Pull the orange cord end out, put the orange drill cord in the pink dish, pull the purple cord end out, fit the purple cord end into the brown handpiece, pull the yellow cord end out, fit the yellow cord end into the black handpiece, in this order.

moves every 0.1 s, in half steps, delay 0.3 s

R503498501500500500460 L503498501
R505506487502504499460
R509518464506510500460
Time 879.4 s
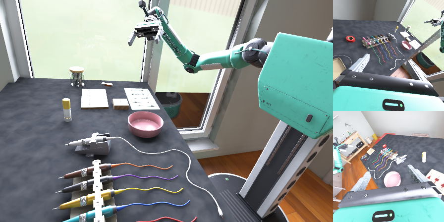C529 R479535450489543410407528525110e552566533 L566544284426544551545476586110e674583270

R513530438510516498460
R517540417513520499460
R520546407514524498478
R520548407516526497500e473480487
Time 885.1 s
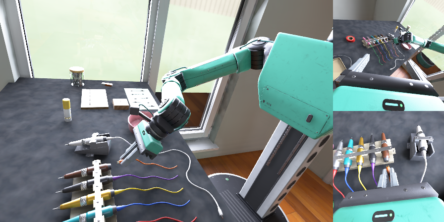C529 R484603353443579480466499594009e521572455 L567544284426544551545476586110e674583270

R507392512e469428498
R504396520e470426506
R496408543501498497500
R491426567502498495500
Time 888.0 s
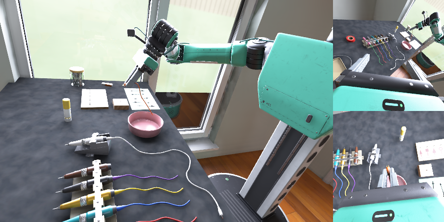C529 R473566406452586481462499592009e520549501 L566544283426544551545476586110e674583270

R515578520
R520572526
R527568528
R531566522
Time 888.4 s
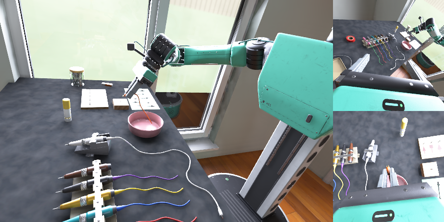C529 R475581407452586482462499592009e524555506 L566544283426544551545476586110e674583270

R532562510e515514515
R535558496
R535552490
R534546488
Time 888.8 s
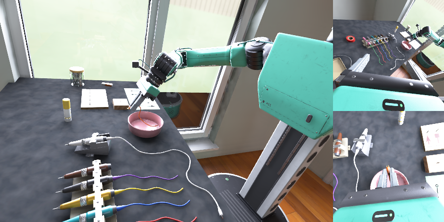C529 R480596412452586481462499592009e529559512 L566544283426544551545476586110e674583270

R533540486
R531536487
R526528489
R520522491
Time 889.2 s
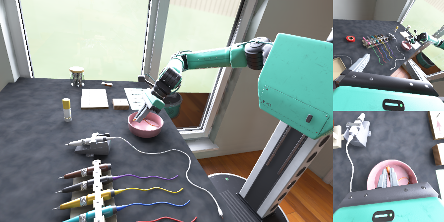C529 R486606410452586481462499592009e530562511 L566544283426544551545476586110e674583270

R512512497
R504502500
hold
hold
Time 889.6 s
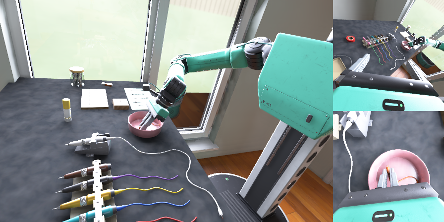C529 R492613407452586482462498592009e531567509 L566544283426544551545476586110e674583270

R503498501498502501512
hold
R501498502500500500500
hold
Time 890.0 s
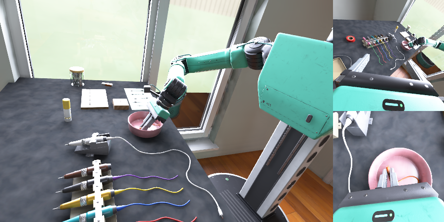C529 R492613407452586481462499593017e531567509 L566544283426544551545476586110e674583270

R501494502
R503472501
R503444503
R504414500
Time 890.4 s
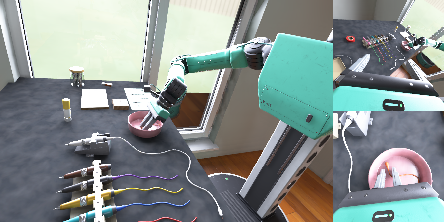C529 R492613407452586481462499593021e531567509 L566544283426544551545476586110e674583270

R505398496501500497500
R500400474503500492500e463470453
R495416446507502486505e451478419
R487448419509502479500
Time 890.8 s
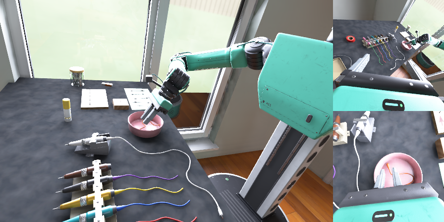C529 R492600407452586481462499593021e529563509 L566544283426544551545476586110e674583270

R485478402511502474500
R482494395512502471500
R484498394511502474500
R484498394511502474500
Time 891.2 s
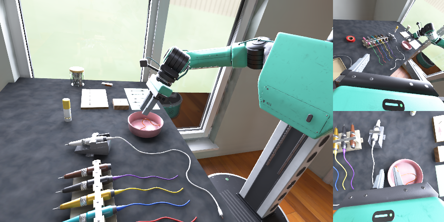C529 R490585392465593487463499593026e518559488 L566544283426544551545476586110e674583270

R484498394511502474500
R482498395511502474500e492456367
R482500395511502474500e502450365
R480502396509502475500e516454357
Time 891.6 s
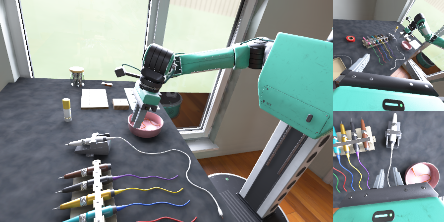C529 R486585369485599495465499594026e514557459 L566544283426544551545476586110e674582270

R483514399509502475500
R487538419507502480500
R493560442505502485500
R497566471
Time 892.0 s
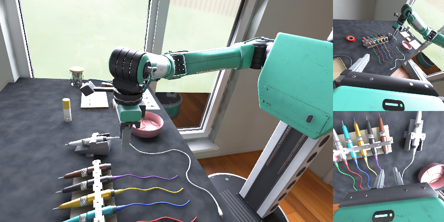C529 R482586349502600502465499594026e514549437 L566544283426544551545476586110e674583270

R499554492499500498500
R499534503
R500516504
R502506504
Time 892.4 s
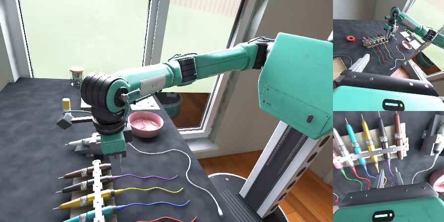C529 R481599338513599506466499594026e523547415 L566544283426544551545476586110e674583270

hold
hold
hold
hold
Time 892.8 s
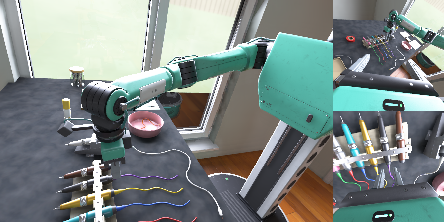C529 R481601339512599506466499594026e523548415 L567544283426544551545476586110e674583270

hold
R500498506
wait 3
R509516505
R512536508
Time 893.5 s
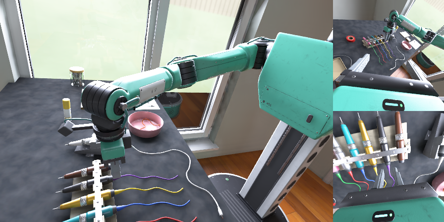C529 R481601339512599506466499594026e523548416 L567544283426544551545476586110e674583270

R508540510498500501500
R502528506
R500514504
hold
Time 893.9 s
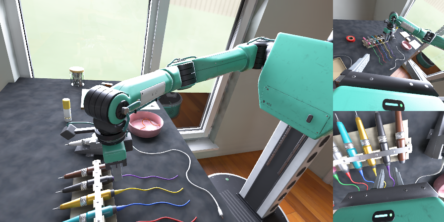C529 R482606340512599506466499594026e523552418 L567544283426544551545476586110e674583270

hold
R502498504500500500474
hold
hold
